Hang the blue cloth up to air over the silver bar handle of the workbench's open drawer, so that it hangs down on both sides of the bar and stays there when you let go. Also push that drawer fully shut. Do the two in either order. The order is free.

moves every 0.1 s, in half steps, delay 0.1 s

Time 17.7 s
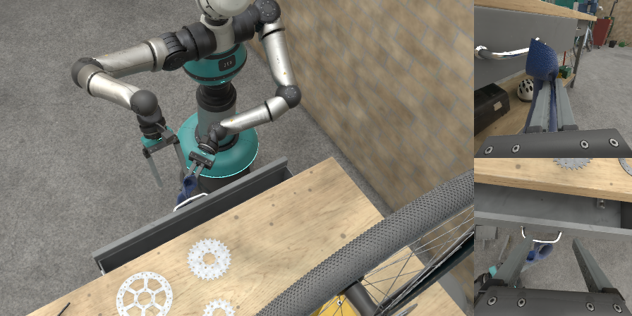C555 R463797439525587458415499447069e398761507 L464843455457516411410485541008e550818536

R523510508
L501498498500498500500
R500500500
hold
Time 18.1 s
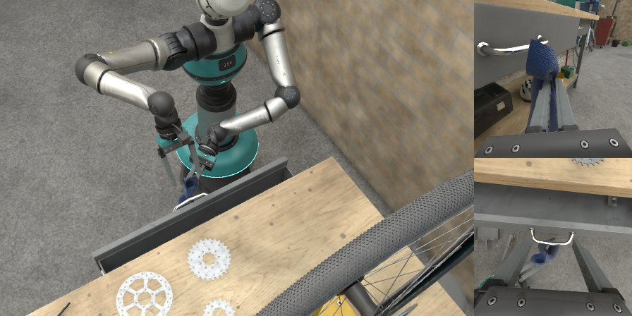C555 R470800442524588459414500449069e402757505 L465844455458516411409486540008e550819536

hold
hold
R498498499
hold
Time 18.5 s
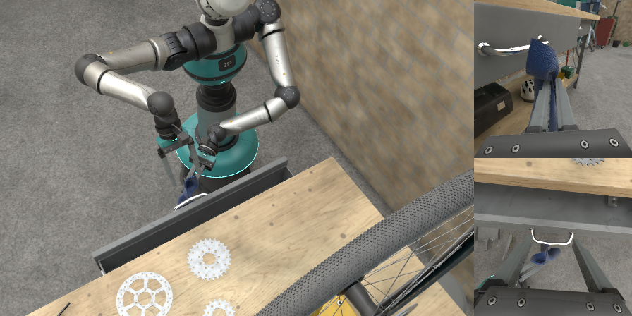C555 R470800441524588459414500449069e402757505 L465844455458516410409486540008e550819536

hold
hold
hold
hold
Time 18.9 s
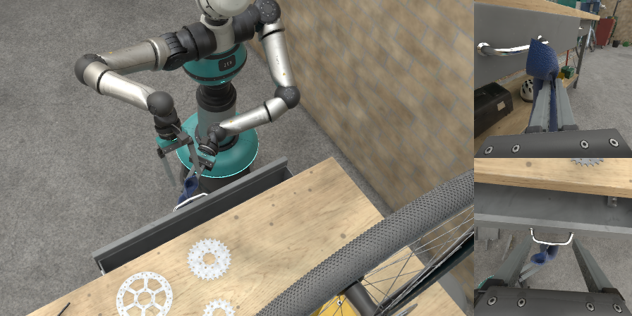C555 R470800441524588459414500449069e402757506 L465843455458516410409486540008e550819536

hold
hold
hold
hold
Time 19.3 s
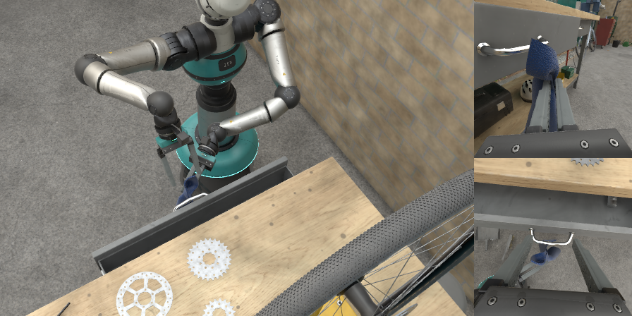C555 R470800441524588459414500449069e402757506 L465843455458516411409486540008e550819536

hold
hold
hold
hold
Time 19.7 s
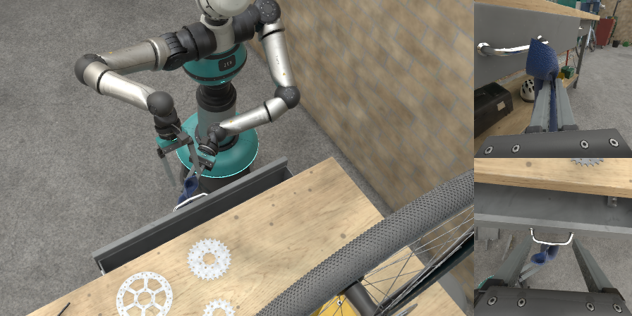C555 R470800441524588459414500449069e402757506 L465843455458516411409486540008e550819536

hold
hold
hold
hold
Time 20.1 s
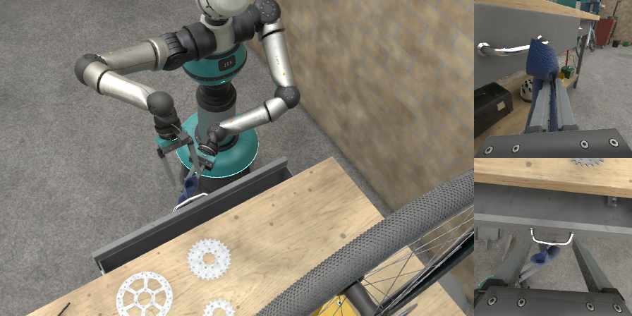C555 R470800441524588459414500449069e402757506 L465843455458516411409486540008e550819536

hold
hold
hold
hold
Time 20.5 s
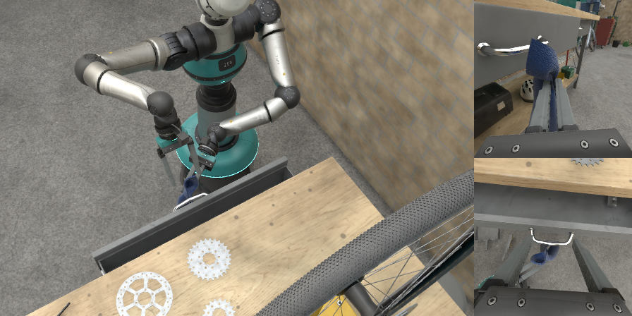C555 R470800441524588459414500449069e402757506 L465843455458516410409486540008e550819536

hold
hold
hold
hold
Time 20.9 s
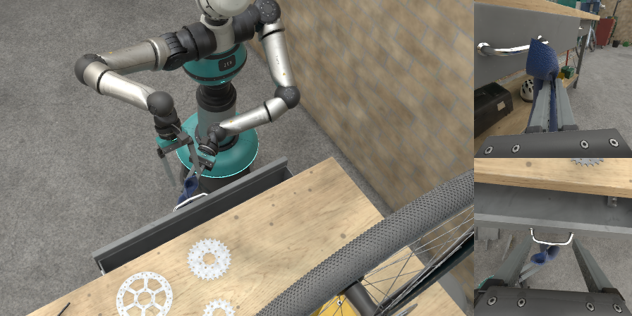C555 R470800441524588459414500449069e402757506 L465843455458516410409486540008e550819536

hold
hold
hold
hold
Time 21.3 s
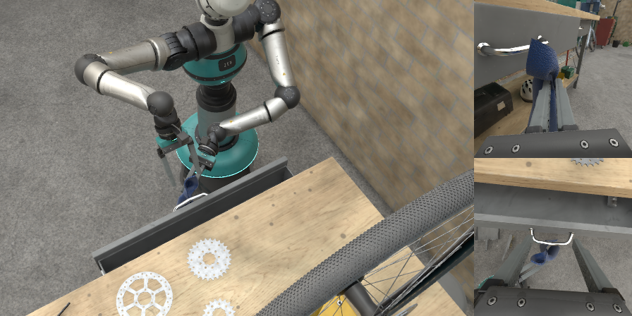C555 R470800441524588459414500449069e402757506 L465843455458516410409486540008e550819536

hold
hold
hold
hold
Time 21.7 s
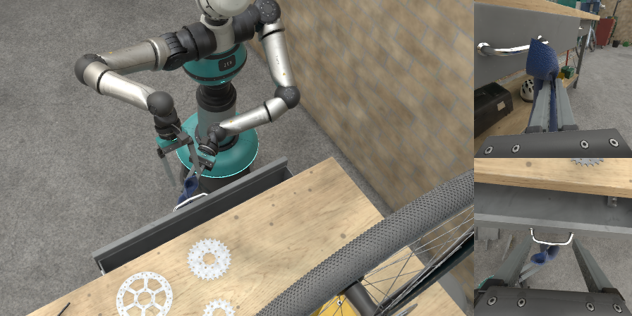C555 R470800441524588459414500449069e402757506 L465843455458516410409486540008e550819536

hold
hold
hold
hold
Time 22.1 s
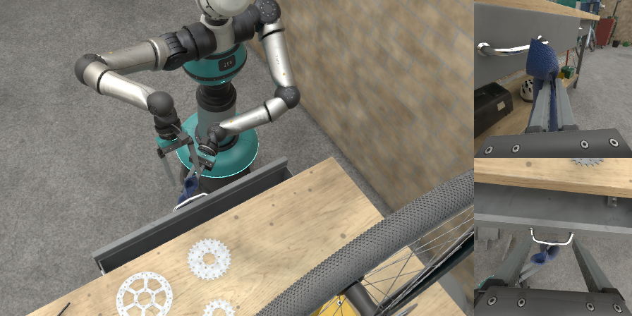C555 R470800441524588459414500449069e402757506 L465843455458516410409486540008e550819536

hold
hold
L494518487505498510500
L491534473507496522500
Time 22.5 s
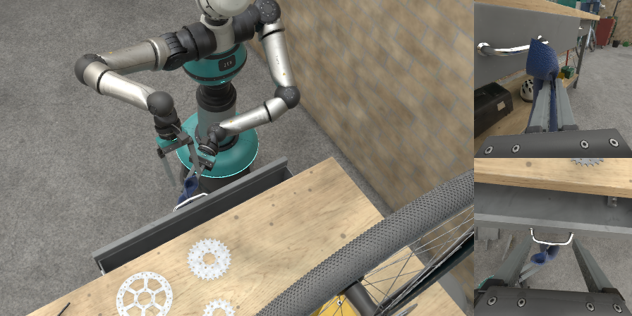C555 R470800441524588459414500449069e402757506 L465843455458516410409486540008e550819536

L493538461509496527500
L499532451509496527500
L506518443510496525500
L514504439511496523500
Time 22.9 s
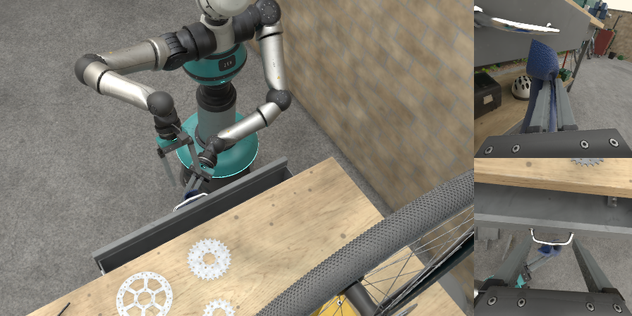C555 R470800441524588459414500449069e402757505 L464851446458514410413467536008e542826539

L518492445508496518500
R501502498502500501500 L515484459505498510500
R501510496504500501500 L508470477499500502500
R504522495504500501500 L505462493497500497500
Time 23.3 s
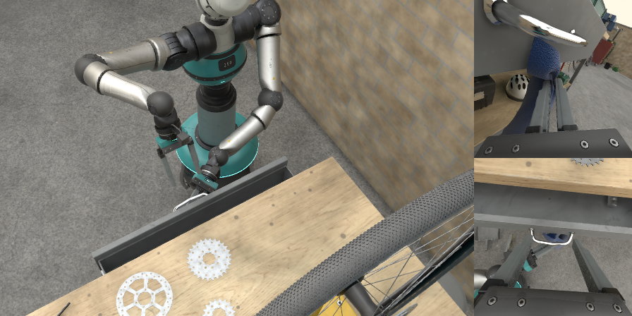C555 R469800441524588460414500449069e402757505 L467850435458514410417454532008e536825537

R504532495505500504500 L502462501494500494500
R506538494507500505500 L503466503491502488500
R507540492507500505500 L503474503488502481500
R507538492508500503500 L503482503484502473500
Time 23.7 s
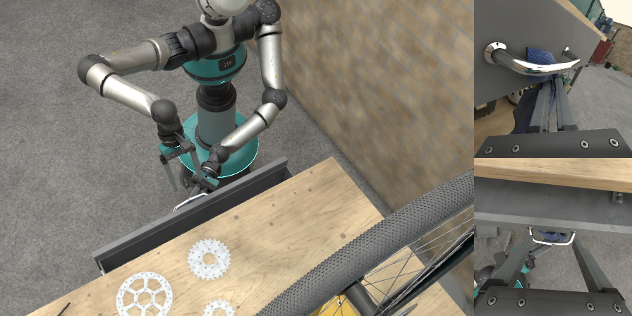C555 R470807440521591464414500449069e404756503 L467842434458512410415460534008e540820535

R505538491508500503500 L503486503482504468500
R507538492507500505500 L503486503482504468500
R506534494507500505500 L502488505483504470500
R504526495 L501490504485504476500
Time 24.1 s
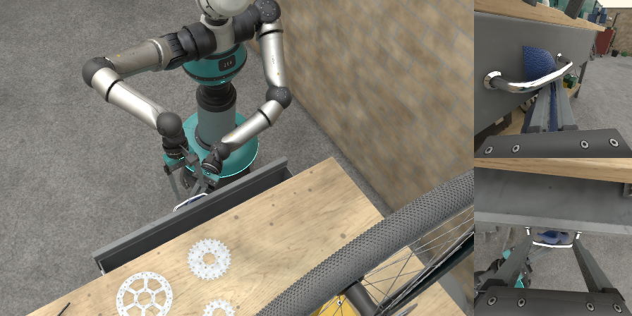C555 R472815438518593469414500449069e409755500 L468838435458510410410484540008e542815533

R501514496502500501500 L502494501490502486500
hold
hold
hold
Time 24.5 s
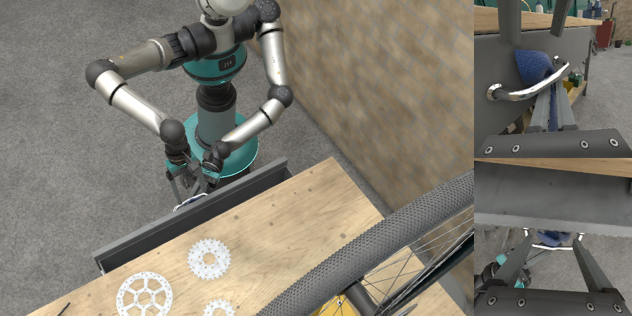C555 R472819438517594471414500449069e411755498 L468837435458509410409498542008e543813532

hold
hold
hold
hold
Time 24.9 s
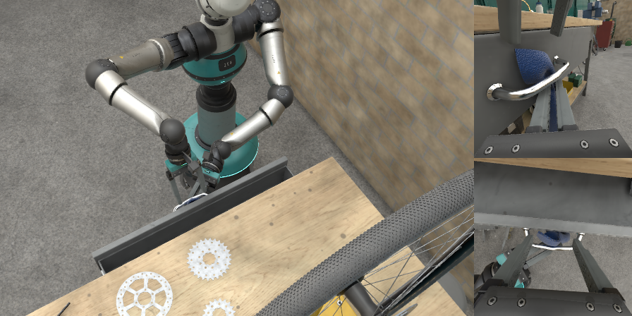C555 R472819438517594471414500449069e411755499 L468837435458509410409498542008e543814532

hold
hold
hold
L499500502
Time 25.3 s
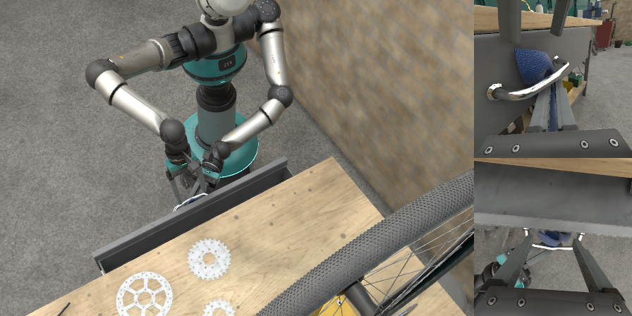C555 R472819438518594471414500449069e411755499 L468837435458509410409498542008e543814532

hold
hold
hold
hold
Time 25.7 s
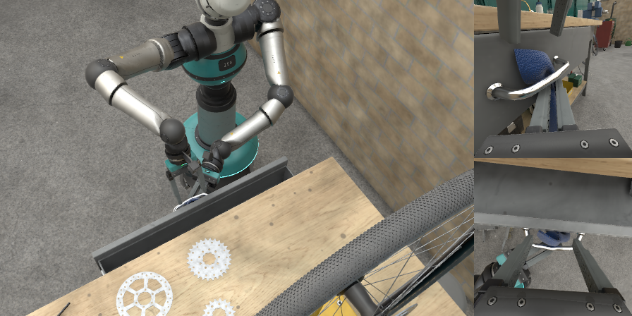C555 R472819438518594471414500449069e411755499 L468837435458509410409498542008e543814532

hold
hold
hold
hold
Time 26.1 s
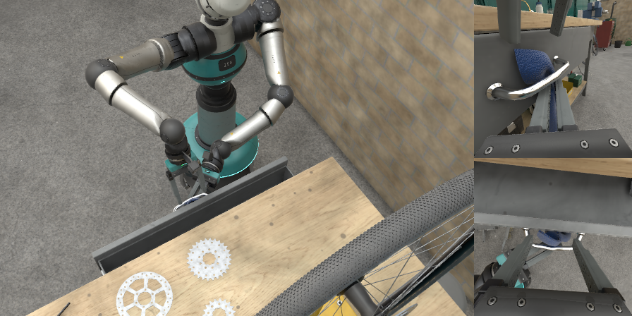C555 R472819438518594471414500449069e411755499 L468837435458509410409498542008e543814532

R501514498
R501528496
R501536496
R499536497
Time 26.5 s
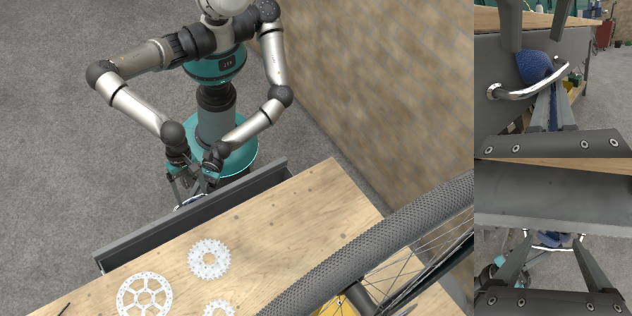C555 R472822437518594471414500449069e411755498 L468837435458509410409498542008e543814532

R497534497
R497532497
R499530496e500514494
R499526497e500514494
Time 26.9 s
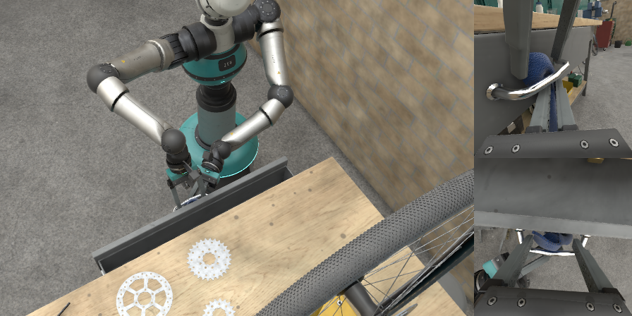C555 R472829437518594471414500449069e412757497 L468837435458509410409498542008e543814532

R499514497 L500500500499500497500
R500504500
hold
L500500500500500500500
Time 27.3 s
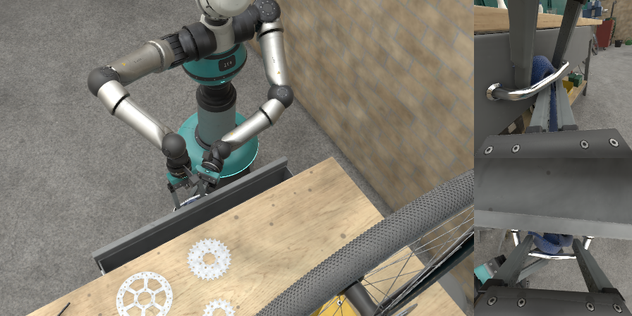C555 R472833436518594471414500449069e412759496 L468837435458509410409498542008e543813532

hold
R500500500500500500460
R500500500500500500460
R500500500500500500460
